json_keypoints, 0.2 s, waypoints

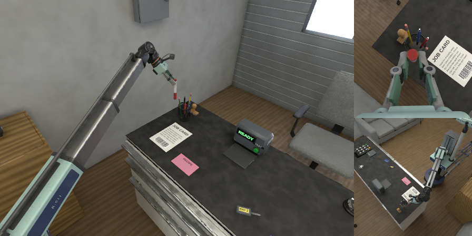R 994 286 1106, 40 -50 -77, -78 -63 0, 16. Base. Camera 251 -494 1694, 55 55 -62, 72 -70 2
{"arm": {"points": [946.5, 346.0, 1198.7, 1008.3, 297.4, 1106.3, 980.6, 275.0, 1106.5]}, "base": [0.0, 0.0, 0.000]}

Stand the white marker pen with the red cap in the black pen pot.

{"arm": {"points": [969.6, 315.4, 1182.3, 1025.8, 261.9, 1090.1, 1009.9, 249.1, 1090.2]}, "base": [-0.2, 0.0, 0.000]}
